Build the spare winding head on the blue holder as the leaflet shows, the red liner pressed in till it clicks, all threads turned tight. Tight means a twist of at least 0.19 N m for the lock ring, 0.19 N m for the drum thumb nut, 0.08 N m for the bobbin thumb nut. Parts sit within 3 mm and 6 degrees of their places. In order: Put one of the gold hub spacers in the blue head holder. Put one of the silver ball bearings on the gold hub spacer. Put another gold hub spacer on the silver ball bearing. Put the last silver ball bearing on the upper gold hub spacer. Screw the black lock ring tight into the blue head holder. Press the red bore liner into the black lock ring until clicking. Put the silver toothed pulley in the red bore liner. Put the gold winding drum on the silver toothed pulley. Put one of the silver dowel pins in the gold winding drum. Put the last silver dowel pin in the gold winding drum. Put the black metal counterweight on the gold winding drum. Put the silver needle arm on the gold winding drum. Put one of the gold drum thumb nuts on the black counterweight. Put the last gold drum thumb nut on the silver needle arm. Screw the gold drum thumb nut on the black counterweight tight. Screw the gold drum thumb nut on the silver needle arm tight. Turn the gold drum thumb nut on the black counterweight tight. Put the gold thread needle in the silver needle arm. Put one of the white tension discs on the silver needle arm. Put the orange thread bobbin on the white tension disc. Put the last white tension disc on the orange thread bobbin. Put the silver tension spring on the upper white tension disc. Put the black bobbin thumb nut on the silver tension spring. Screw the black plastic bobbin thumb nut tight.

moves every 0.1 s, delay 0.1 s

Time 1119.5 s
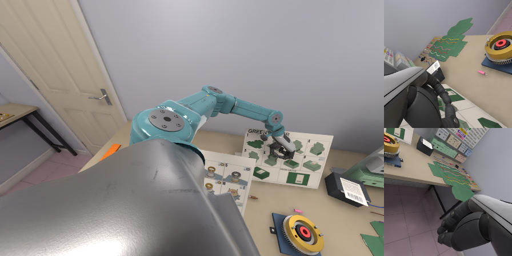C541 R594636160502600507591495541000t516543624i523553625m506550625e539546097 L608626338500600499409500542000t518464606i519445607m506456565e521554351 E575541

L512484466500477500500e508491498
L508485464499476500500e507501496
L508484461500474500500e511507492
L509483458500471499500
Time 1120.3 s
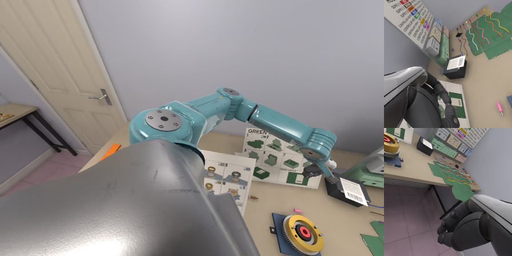C541 R594636160502600507591495541000t516543624i523553625m506550625e539546097 L615616306501600500404500471000t518464606i519445607m506456565e534558342 E575541

L487527466500487500500e516517480
L485533467500489500500
L484535468500490500500
L484535468500491501500
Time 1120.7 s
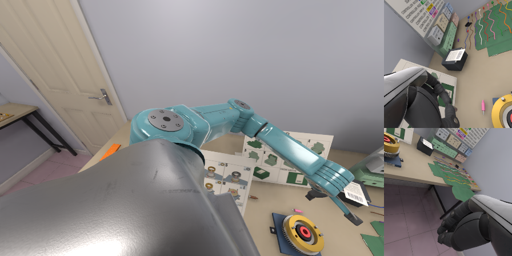C541 R594636160502600507591495541000t516543624i523553625m506550625e539546097 L610627291501600500411501454000t518464606i519445607m506456565e539566333 E575541

L483535467500491501500
L484534468500490500500
L485531471500491500500e506522472
L487527475500493500500e504517475
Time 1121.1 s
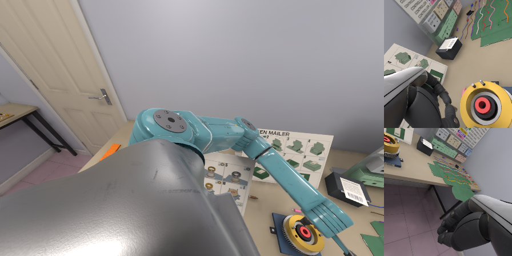C541 R594636160502600507591495541000t516543624i523553625m506550625e539546097 L603641278500600500419500442000t518464606i519445607m506456565e542577321 E575541

L491519482500495500500
L494512488500496500500
L497506494
L499502498
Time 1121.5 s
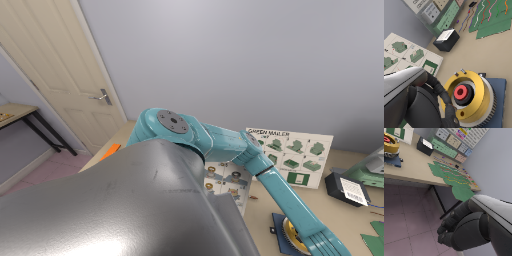C541 R594636160502600507591495541000t516543624i523553625m506550625e539546097 L599649271500600500423500436000t518464606i519445607m506456565e542581315 E575541

hold
hold
L500502499502500498500
L499505498503500497500
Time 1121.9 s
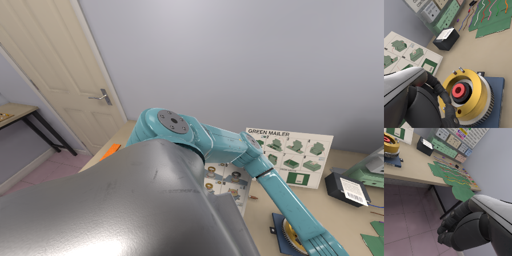C541 R594636160502600507591495541000t516543624i523553625m506550625e539546097 L599649271501600501423501436000t518464606i519445607m506456565e542581314 E575541

L499506498503500497500
L499506499503500498500
L500505500
L500503501
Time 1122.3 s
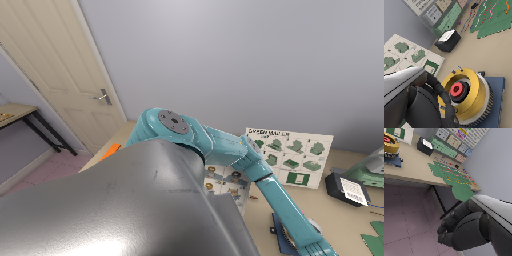C541 R594636160502600507591495541000t516543624i523553625m506550625e539546097 L599652270504600505423506436000t518464606i519445607m506456565e542583312 E575541

L500502502
L500503502
L500503501
L500503500
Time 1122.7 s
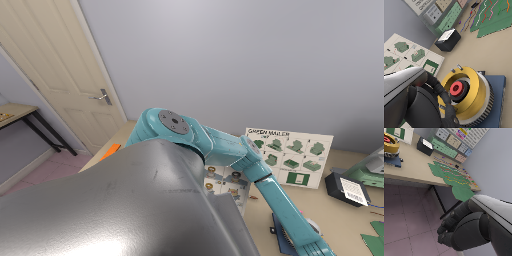C541 R594636160502600507591495541000t516543624i523553625m506550625e539546097 L599653271504600505423506436000t518464606i519445607m506456565e542583312 E575541

hold
hold
hold
L500502500
L500504500
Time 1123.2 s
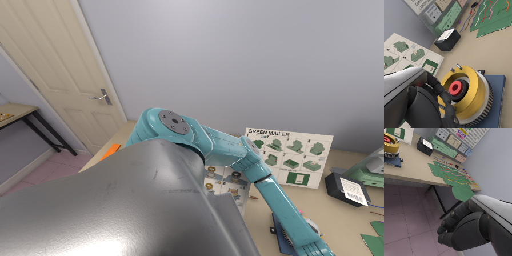C541 R594636160502600507591495541000t516543624i523553625m506550625e539546097 L599654271504600505423506436000t518464606i519445607m506456565e542584312 E575541

L500505500
L500505500
hold
hold
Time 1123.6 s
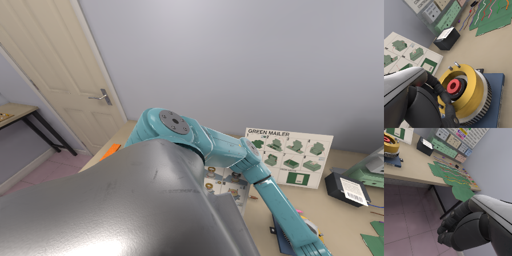C541 R594636160502600507591495541000t516543624i523553625m506550625e539546097 L599656271504600505423506436000t518464606i519445607m506456565e541585312 E575541

hold
Lt501499499i500502499
Lt500499500i500501500
Lt500501500i500499500
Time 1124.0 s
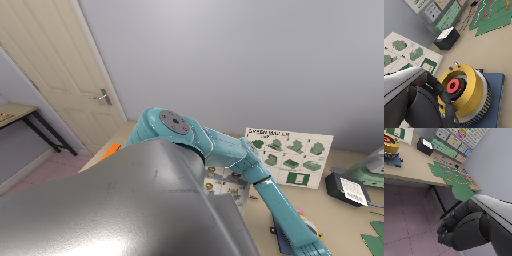C541 R594636160502600507591495541000t516543624i523553625m506550625e539546097 L599656271504600505423506436000t518464606i519445608m506456565e541585312 E575541

L500501500t500502500i500498500
Lt500503500i500497500
Lt500504501i500497500
Lt500504501i499494500m500501504
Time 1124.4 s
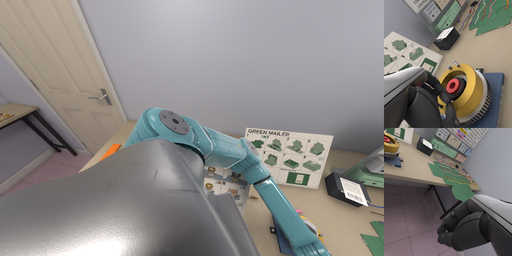C541 R594636160502600507591495541000t516543624i523553625m506550625e539546097 L599656271504600505423506436003t518467606i519442608m506456565e541585312 E575541

Lt500502500m500500506
Lm500501507
Lm500500505
Lm500500504
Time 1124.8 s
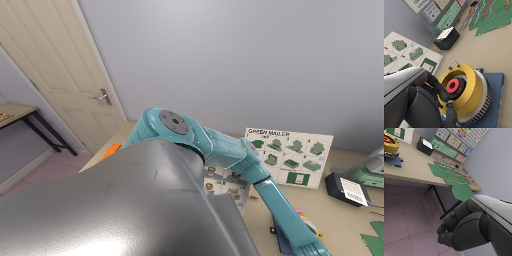C541 R594636160502600507591495541000t516543624i523553625m506550625e539546097 L599656271504600505423506436007t518469606i518437608m506457572e541585312 E575541

hold
L500499500
L500498500
L500495500
L500491500
